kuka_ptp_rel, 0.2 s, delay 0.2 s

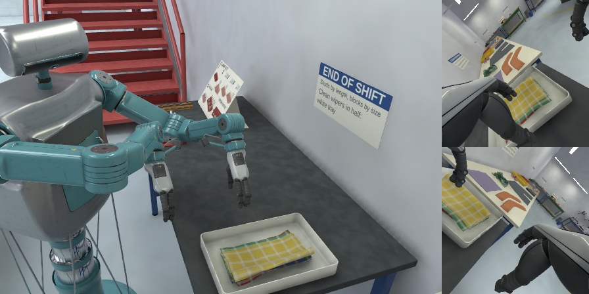R joints 97 -1 -101 102 75 -114 156, 400 -16 172, 0 -1 -100, 57 -82 1, 83, tips 15 -2 125, 21 95 125, 4 95 125. L joints 59 16 -32 78 54 -83 -23, 587 104 173, 0 0 -100, -57 82 0, 83, tips 15 2 124, 21 -96 125, 4 -95 125. Torso joints 338. Base. Camera 756 -760 834, -22 84 -49, 97 26 2

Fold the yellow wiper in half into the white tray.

R: PTP_REL {A1 -0.01, A2 0.01, A3 -0.04, A4 -0.17, A5 -0.05, A6 0.09, A7 -0.19}
L: PTP_REL {A1 0.09, A2 -0.08, A3 -0.02, A4 -0.33, A5 0.01, A6 0.09, A7 -0.15}
L: GRIP(82.7)
SET_base({forward -21.8, left 0.0, turn_left 0.00})
